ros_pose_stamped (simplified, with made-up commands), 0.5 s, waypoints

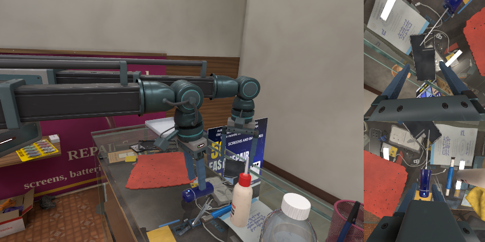R 671 265 54, 14 15 -98, 70 -72 -1, 39. L 778 427 49, 0 0 -100, -100 3 0, 80. Camera 735 -211 378, -21 93 -31, 97 23 3
right_pose: {position: {x: 0.6715, y: 0.2654, z: 0.0538}, orientation: {x: -0.922, y: -0.374, z: -0.091, w: 0.042}}
right_gripper: {position: 0.0394}
left_pose: {position: {x: 0.7777, y: 0.4265, z: 0.0486}, orientation: {x: 0.698, y: -0.716, z: 0.001, w: 0.001}}
left_gripper: {position: 0.0800}

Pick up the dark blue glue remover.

right_pose: {position: {x: 0.6694, y: 0.2652, z: 0.0538}, orientation: {x: -0.922, y: -0.375, z: -0.090, w: 0.042}}
right_gripper: {position: 0.0400}
left_pose: {position: {x: 0.7772, y: 0.4271, z: 0.0480}, orientation: {x: 0.698, y: -0.716, z: 0.001, w: 0.001}}
